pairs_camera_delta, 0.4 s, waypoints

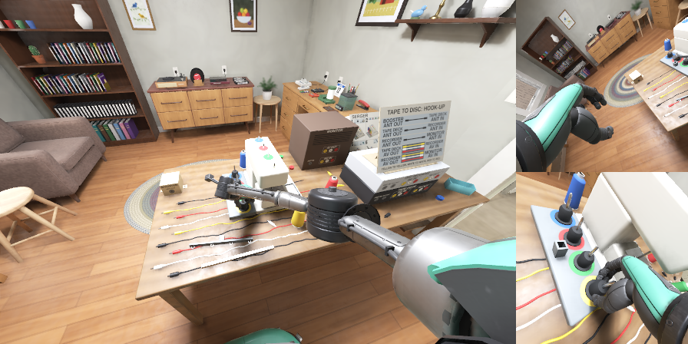R -64 139 758, -3 76 66, 59 -52 62, 27, tips 16 25 124, 24 66 125, 6 67 125, -10 43 56, -22 42 51. L -468 19 141, -4 67 74, 26 72 -64, 44, tips 15 -17 124, 24 -76 125, 6 -76 125, -10 -40 66, -22 -39 59. Base. Head -15 38. Camera 657, 1 -76 -65

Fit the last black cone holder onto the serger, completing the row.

R: position x=+0 y=+0 z=+0 grip=+9 thumb thumb_x=+0 thumb_y=-6 thumb_z=+0 index index_x=+0 index_y=+6 index_z=+0 middle middle_x=+0 middle_y=+6 middle_z=+0 ring ring_x=+0 ring_y=+0 ring_z=+0 little little_x=+1 little_y=+0 little_z=+0 | L: position x=+0 y=+0 z=+0 grip=-1 thumb thumb_x=+0 thumb_y=+0 thumb_z=+0 middle middle_x=+0 middle_y=+0 middle_z=+0 ring ring_x=+0 ring_y=+0 ring_z=+0 little little_x=+0 little_y=+0 little_z=+0
